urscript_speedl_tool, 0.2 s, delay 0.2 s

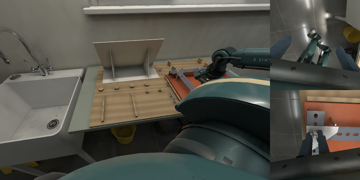R 346 389 385, 1 100 0, -42 0 91, 14. L -441 192 -119, 0 100 1, 22 -1 98, 110. Base. Head -39 43. Camera 481, 0 68 73, 100 0 0

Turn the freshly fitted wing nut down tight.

speedl(in_tool([0.000, 0.000, 0.000, 0.00, 0.00, 1.07]), a=5) # right
rq_move(255) # right
speedl(in_tool([0.000, 0.000, 0.000, 0.00, 0.00, 0.00]), a=5) # left
rq_move(0) # left
set_base([0.000, 0.000, 0.00])
set_head([0.00, 0.00])
